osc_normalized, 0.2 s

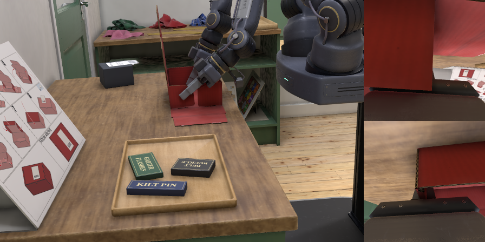R 469 -117 26, 49 0 -87, 0 100 0, 9. L 499 118 45, 78 0 -62, 0 100 0, 2. Base. Camera 541 1457 407, -2 -95 -31, -100 4 -6

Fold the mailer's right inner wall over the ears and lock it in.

[-0.001, -0.001, -0.047, -0.003, -0.002, 0.005, 0.84, 0.000, 0.000, 0.000, 0.000, 0.000, 0.000, 1.00, 0.000, 0.000, 0.000]
